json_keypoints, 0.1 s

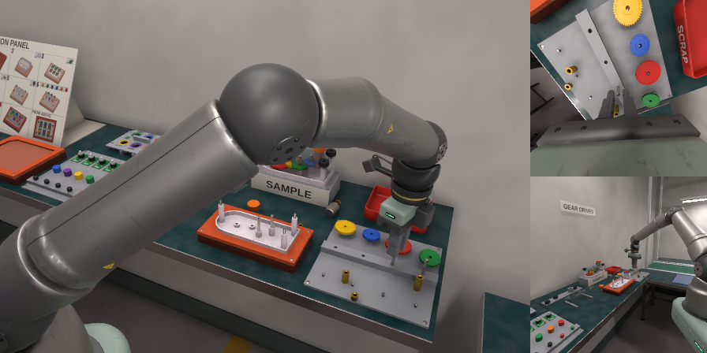R 211 -595 60, 1 0 -100, 58 -82 0, 15. Base. Camera -342 -247 601, 83 -14 -54, -16 -99 0
{"arm": {"points": [209.4, -595.5, 180.3, 200.7, -580.9, 60.2, 220.7, -609.2, 60.4]}, "base": [0.0, 0.0, 0.000]}

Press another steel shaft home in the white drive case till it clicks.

{"arm": {"points": [209.1, -594.8, 169.6, 200.3, -580.3, 49.5, 220.3, -608.6, 49.6]}, "base": [0.1, 0.1, 0.000]}
